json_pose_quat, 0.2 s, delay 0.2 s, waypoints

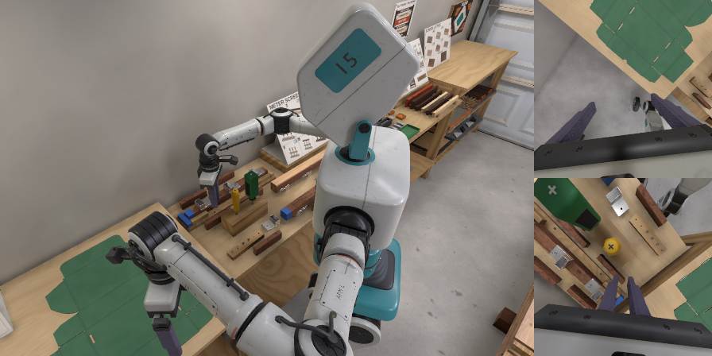R 537 -61 157, 1 0 -100, -19 98 0, 21. L 346 455 358, 0 0 -100, 33 -94 0, 128. Base. Camera 63 718 1020, 25 -72 -64, -95 -32 -1
{"right": {"position": [0.537, -0.061, 0.157], "rotation": [0.003, -0.097, 0.995, -0.001], "gripper": 0.021}, "left": {"position": [0.346, 0.455, 0.358], "rotation": [0.002, -0.986, -0.169, -0.001], "gripper": 0.128}, "base": [0.000, 0.000, 0.000]}

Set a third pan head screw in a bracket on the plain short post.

{"right": {"position": [0.430, -0.023, 0.144], "rotation": [-0.001, -0.246, 0.969, -0.002]}, "left": {"position": [0.346, 0.455, 0.359]}}
